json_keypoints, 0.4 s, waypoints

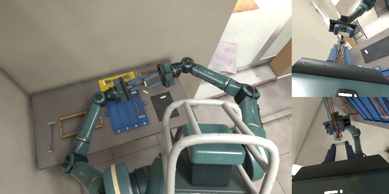R 478 -7 968, -15 99 -6, -63 -15 -76, 30. L 512 15 935, 14 -99 7, -60 -14 -79, 22. Base. Camera -9 158 1812, 44 -14 -89, -30 -95 1
{"right": {"points": [495.4, -125.5, 975.7, 493.2, -3.5, 986.7, 461.9, -10.7, 949.1]}, "left": {"points": [495.9, 133.7, 927.0, 499.9, 12.3, 918.9, 524.9, 18.0, 951.6]}, "base": [0.0, 0.0, 0.000]}

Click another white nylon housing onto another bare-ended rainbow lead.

{"right": {"points": [502.3, -127.2, 972.5, 492.4, -7.2, 970.0, 478.7, -10.3, 955.8]}, "left": {"points": [495.3, 133.8, 928.1, 506.0, 13.9, 927.3, 518.2, 16.5, 943.2]}, "base": [0.0, -0.2, 0.000]}
